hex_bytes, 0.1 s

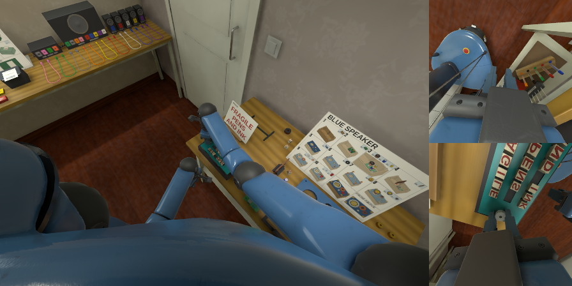R -29 756 464, 0 100 0, -29 0 -96, 22. L -108 889 282, 0 100 0, 51 0 86, 20. Base. Camera 1585, 0 86 51, 100 0 0

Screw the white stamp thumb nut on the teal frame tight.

8008008008027FF91EDF0800800800800800800C90800800800
